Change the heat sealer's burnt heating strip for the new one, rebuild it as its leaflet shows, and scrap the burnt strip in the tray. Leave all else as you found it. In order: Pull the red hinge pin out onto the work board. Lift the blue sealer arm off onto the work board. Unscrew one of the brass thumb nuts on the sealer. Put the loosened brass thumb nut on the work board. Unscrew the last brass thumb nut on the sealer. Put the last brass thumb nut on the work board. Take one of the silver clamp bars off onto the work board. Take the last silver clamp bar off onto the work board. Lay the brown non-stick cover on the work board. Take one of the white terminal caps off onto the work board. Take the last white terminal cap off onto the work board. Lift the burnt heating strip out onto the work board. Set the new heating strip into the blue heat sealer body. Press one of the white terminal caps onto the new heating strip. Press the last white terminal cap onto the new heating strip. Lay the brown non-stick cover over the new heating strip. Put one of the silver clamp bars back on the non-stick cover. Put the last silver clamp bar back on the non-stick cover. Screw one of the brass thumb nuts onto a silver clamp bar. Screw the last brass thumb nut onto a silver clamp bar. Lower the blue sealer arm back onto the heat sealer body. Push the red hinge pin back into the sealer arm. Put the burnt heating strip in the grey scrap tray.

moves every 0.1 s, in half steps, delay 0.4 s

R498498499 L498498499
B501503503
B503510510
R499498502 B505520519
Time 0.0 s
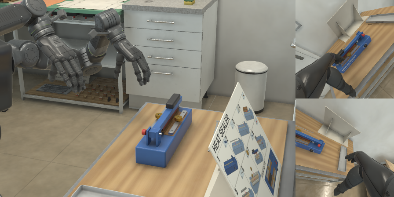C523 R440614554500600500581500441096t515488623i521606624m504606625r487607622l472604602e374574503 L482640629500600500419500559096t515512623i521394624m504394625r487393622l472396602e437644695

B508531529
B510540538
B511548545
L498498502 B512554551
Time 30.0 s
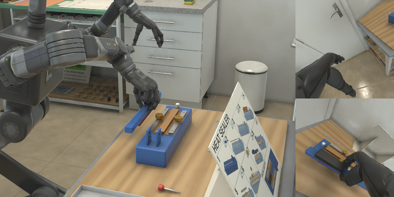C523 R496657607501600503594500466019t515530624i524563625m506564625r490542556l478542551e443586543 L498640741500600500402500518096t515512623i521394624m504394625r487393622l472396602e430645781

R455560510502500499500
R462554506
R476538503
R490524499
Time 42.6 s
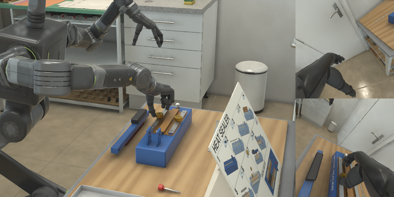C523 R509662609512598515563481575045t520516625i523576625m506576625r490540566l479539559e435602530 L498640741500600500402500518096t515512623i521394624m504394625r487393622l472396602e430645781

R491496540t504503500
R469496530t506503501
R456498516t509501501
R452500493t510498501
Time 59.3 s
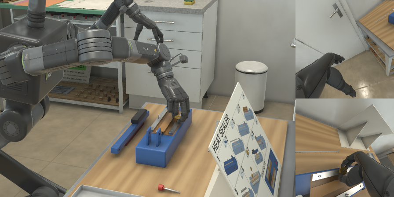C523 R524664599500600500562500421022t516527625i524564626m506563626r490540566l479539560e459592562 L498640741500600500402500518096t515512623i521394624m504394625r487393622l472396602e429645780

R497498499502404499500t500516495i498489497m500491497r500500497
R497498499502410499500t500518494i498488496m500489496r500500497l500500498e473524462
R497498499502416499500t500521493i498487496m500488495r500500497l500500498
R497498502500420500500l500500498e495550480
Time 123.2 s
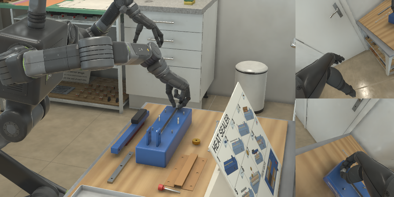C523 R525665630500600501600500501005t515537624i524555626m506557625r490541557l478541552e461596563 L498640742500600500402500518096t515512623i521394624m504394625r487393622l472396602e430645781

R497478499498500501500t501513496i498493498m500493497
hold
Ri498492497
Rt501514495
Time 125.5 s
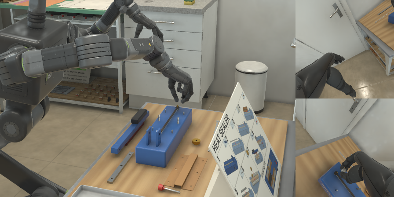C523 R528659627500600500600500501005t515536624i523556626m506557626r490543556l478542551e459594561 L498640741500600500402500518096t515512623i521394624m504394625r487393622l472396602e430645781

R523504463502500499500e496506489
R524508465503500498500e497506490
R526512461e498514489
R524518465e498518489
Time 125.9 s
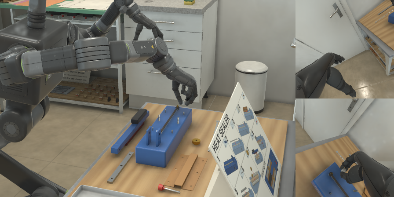C523 R531660622501600501600499501005t515536624i523556626m506557626r490543556l478542551e459596559 L498640742500600500402500518096t515512623i521394624m504394625r487393622l472396602e430645780

R518524468
R518532471501500497500
R518540471
R515536475
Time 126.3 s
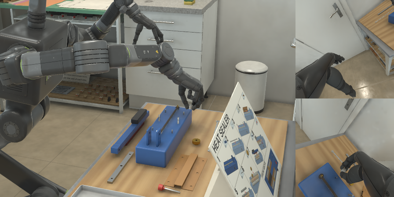C523 R536661615501600502600499501005t515536624i523556626m506557626r490543556l478542551e458598556 L498640742500600500402500518096t515512623i521394624m504394625r487393622l472396602e430645780

R513532478502502499500
R514534480
R515542477502500499500
R510540482
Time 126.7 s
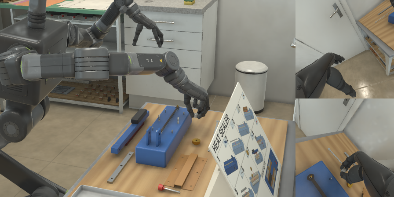C523 R541668610502600502600498501005t515536624i523556626m506557626r490543556l478542551e458602555 L498640742500600500402500518096t515512623i521394624m504394625r487393622l472396602e430645780

R506532487e504516502
R501526495e506512506
R499524498t500510497i499494498m500495498e503510505
R497516499t500504499i500498499m500498499
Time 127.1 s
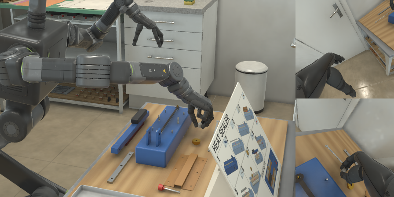C523 R544675606502600503600498501005t515536624i523556626m506557626r490543556l478542551e459608554 L498640742500600500402500518096t515512623i521394624m504394625r487393622l472396602e430645780

R497508499t500499500i500501500m500501500
Rt500499500i500502500
Rt500498500i499502500m500502500
Rt500497500i499502500m500503500
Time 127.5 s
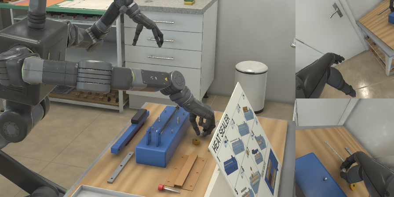C523 R545681604502600503600498501005t515536624i524556626m506557626r490543556l478542551e459611555 L498640742500600500402500518096t515512623i521394624m504394625r487393622l472396602e430645780

Rt500493500i500507500m500506500r500499501l500499501
Rt500489500i500510499m500509500r500499502l500500503
Rt500487501i500510499m500509500r500498506l500499503
Rt500487501m500508500r500499504l501498506
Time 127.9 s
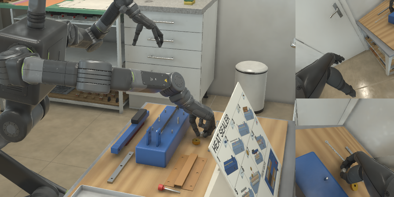C523 R545682604503600503600497501008t515536624i524558626m506559625r490543556l478542551e460611555 L498640741500600500402500518096t515512623i521394624m504394625r487393622l472396602e430645780

R496490498t500489501i500500501r500497504
R495470499t500494501i500500501m500499500r500499506l501499505
R492450495t500503500m500499500r500500505
R486442492t501515498i500497499m500495499r500501501l500500499
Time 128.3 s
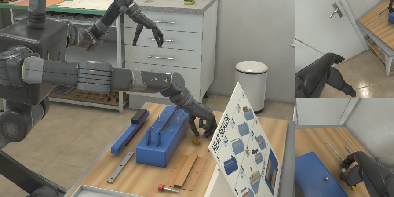C523 R545682604503600503600497501021t515531623i523567625m506566625r490542558l478541553e460611555 L498640742500600500402500518096t515512623i521394624m504394625r487393622l472396602e430645780

R483450487t500502500i500498499m500499500r500500501l500500501
R479462484t500501500i500497499m500499500l500500501
R478468483t500506499i500494499m500496499r500500499l500500499e485476483
R474468480t500500501i500501500m501500500r500501500l501500500
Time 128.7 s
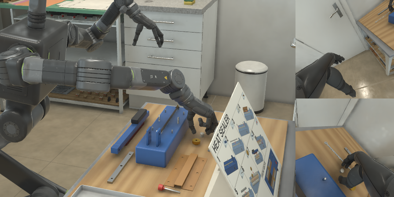C523 R545678604503600503600497501031t515523624i523569626m506569625r490540565l479539559e459609554 L499640741500600500402500518096t515512623i521394624m504394625r487393622l472396602e430645780

R472466480498500501500t501508498i500498499m500496499r500501498l501500498
R471468478t499494501i500503501m500501501r500500501l500500501
R459470471m500501501l500500501
R438470453499500503500
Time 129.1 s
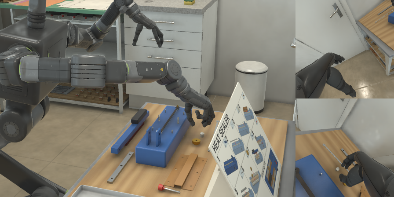C523 R541670601503600503600497501021t515530623i523565625m506566625r490540566l478539559e455604550 L498640741500600500402500518096t515512623i521394624m504394625r487393622l472396602e430645780

R418470439
R406470430498500504500e417482430
R406474430e412484433
R411478436497500502500
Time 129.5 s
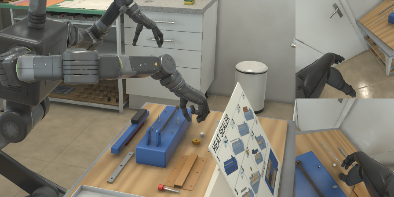C523 R536664597502600502600497501021t515530624i523566625m506565625r490540565l479539559e451600545 L498640742500600500402500518096t515512623i521394624m504394625r487393622l472396602e430645781

R431486450
R455490466
R471498478499500503500
R473508481
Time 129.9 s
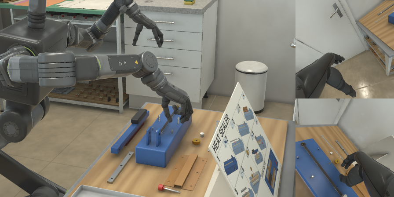C523 R519659585501600501600499501024t515527624i523566625m506566625r490540566l479539560e435597532 L498640741500600500402500518096t515512623i521394624m504394625r487393622l472396602e430645780

R476510484
R485506490
hold
hold
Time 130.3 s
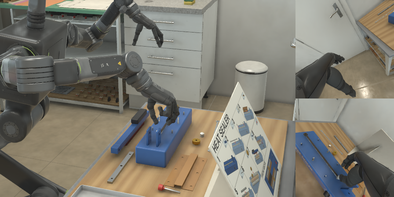C523 R509657578501600500600499501024t515527624i523566625m506566625r490540566l479539560e425598525 L498640741500600500402500518096t515512623i521394624m504394625r487393622l472396602e430645780

R499498498
hold
hold
R497510499
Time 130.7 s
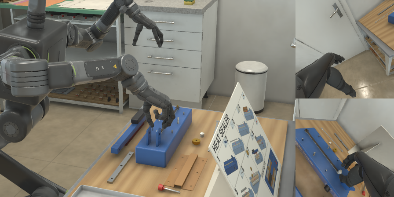C523 R506659576500600500600500501024t515527624i523566625m506566625r490540566l479539560e422599523 L498640741500600500402500518096t515512623i521394624m504394625r487393622l472396602e430645780

R498520501
R498528501
R500522500t500503500i500498500m500497500
R497518499t500505500i500495500m500495500
R497512499
R497506499t500504500i500495500m500495500
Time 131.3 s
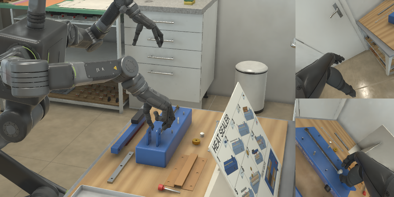C523 R506661575500600500600500501024t515527624i523566625m506566625r490540566l479539560e422600523 L498640741500600500402500518096t515512623i521394624m504394625r487393622l472396602e430645780

R499502498t500503500i500495500m500495500
Rt500503500i500495500m500495500
Rt500504500i500495500m500495500
Rt500499500i500494500m500501500
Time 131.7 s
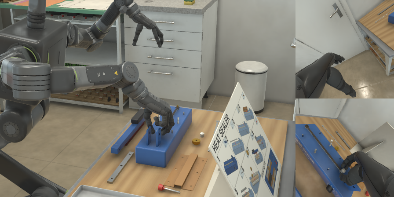C523 R506665576500600500600500501016t515531624i523562625m506562625r490540566l479539560e423602523 L498640741500600500402500518096t515512623i521394624m504394625r487393622l472396602e430645780

Rt501506498i499497499m500496498l500500499
Rt502515495i498494497m499493496r500500497l500500497
Rm499492496l501500497
Ri499494497r500500497
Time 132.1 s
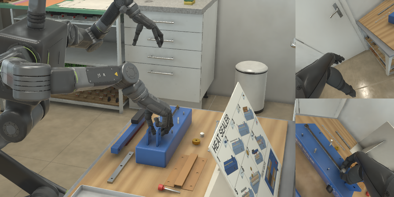C523 R506665575500600500600500501009t515534624i524557626m507558626r490540566l479539560e423602523 L498640741500600500402500518096t515512623i521394624m504394625r487393622l472396602e430645780

R497492499i499493497m500493497r500500497l501501497
R497482499
R497472499t501513496r500500497
R497468499t501515494i498492497m499492496r500500497l500500498
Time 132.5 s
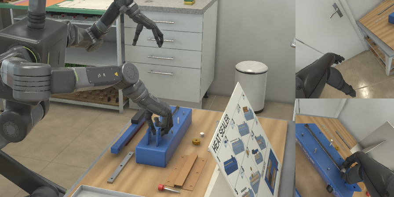C523 R506665576500600500600500501006t515536624i523556625m506557625r490540564l479539557e423602523 L498640741500600500402500518096t515512623i521394624m504394625r487393622l472396602e430645781

R497478499t501513496i499493498m499493497l500500498e499488503
R499488498r500501497l500500498e499488505
Rm500493497l500501498e498492501
hold
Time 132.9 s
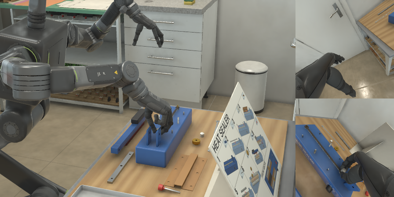C523 R506663576500600500600500501006t515536624i524556625m506557625r490540561l479540555e423601523 L499640741500600500402500518096t515512623i521394624m504394625r487393622l472396602e430645780

Rr499501499
hold
hold
R498478497t500513495r500502499l500501500
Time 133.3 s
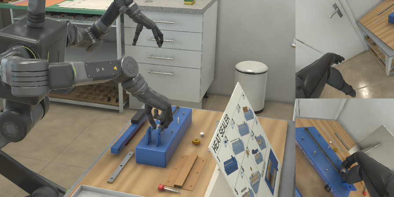C523 R506660575500600500600500501005t515536624i524556625m506557625r491541557l479540552e422599523 L498640741500600500402500518096t515512623i521394624m504394625r487393622l472396602e430645780

R498460492
R498456489
R496468489
R495474484
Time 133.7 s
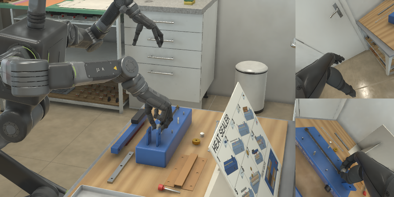C523 R506660575500600500600500501005t515536624i524556625m506557625r490542556l478541551e422599523 L498640741500600500402500518096t515512623i521394624m504394625r487393622l472396602e430645781

R496474481
R496482481
R496492481
R496498481
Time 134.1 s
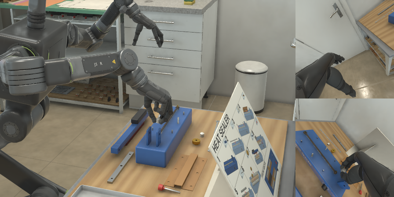C523 R506653574500600500600500501005t515536624i524556625m506557625r490543556l478542551e420598523 L498640741500600500402500518096t515512623i521394624m504394625r487393622l472396602e430645781

R496498481502500499500
R495498484
R496498486
R496498486
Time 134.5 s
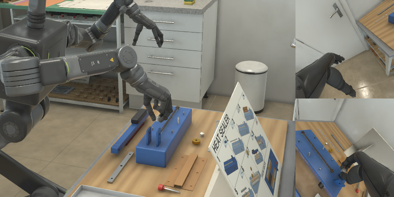C523 R505651570500600500600500501005t515536624i524556625m506557625r490543556l478542551e418598522 L498640741500600500402500518096t515512623i521394624m504394625r487393622l472396602e430645780

R497498483
R496498481
R497498483
R495498484t501512496i498492497
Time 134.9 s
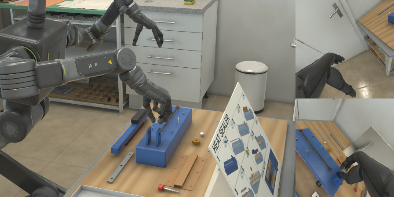C523 R505651567501600501600499501005t515536624i524556625m506557625r490543556l478542551e416599521 L498640741500600500402500518096t515512623i521394624m504394625r487393622l472396602e430645780

R495498484502500499500
R497498483
R497498483
R495498484
